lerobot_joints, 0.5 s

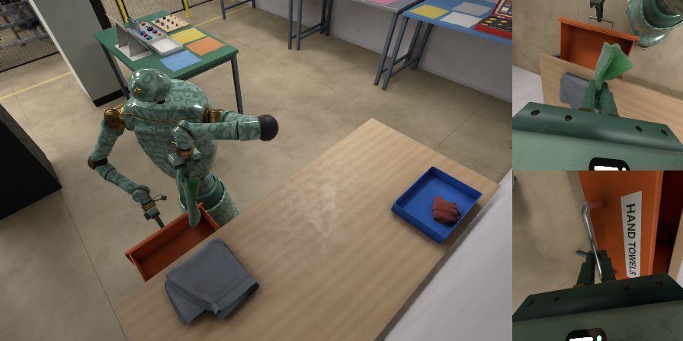R joints 26 42 -76 110 10 -40 -41, 361 -71 700, 47 53 -71, 46 53 71, 12. L joints 136 53 -98 139 136 -91 -19, 349 153 1119, 23 -18 -96, -72 63 -30, 10. Torso joints 308. Base. Camera 1016 603 1975, -64 -15 -75, -15 99 -6
{"right_j1.pos": 26.5, "right_j2.pos": 42.1, "right_j3.pos": -76.2, "right_j4.pos": 109.6, "right_j5.pos": 10.2, "right_j6.pos": -39.8, "right_j7.pos": -40.7, "right_grip.pos": 11, "left_j1.pos": 135.9, "left_j2.pos": 53.1, "left_j3.pos": -98.2, "left_j4.pos": 138.6, "left_j5.pos": 135.8, "left_j6.pos": -90.9, "left_j7.pos": -19.3, "left_grip.pos": 9, "t1.pos": 307.9, "forward.pos": 0.0, "left.pos": 0.0, "turn_left.pos": 0.0}

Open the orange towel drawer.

{"right_j1.pos": 24.6, "right_j2.pos": 44.9, "right_j3.pos": -75.8, "right_j4.pos": 111.6, "right_j5.pos": 8.8, "right_j6.pos": -38.7, "right_j7.pos": -40.3, "right_grip.pos": 5, "left_j1.pos": 136.1, "left_j2.pos": 53.0, "left_j3.pos": -98.3, "left_j4.pos": 138.7, "left_j5.pos": 135.9, "left_j6.pos": -90.9, "left_j7.pos": -19.0, "left_grip.pos": 5, "t1.pos": 308.0, "forward.pos": 0.1, "left.pos": 0.1, "turn_left.pos": 0.0}
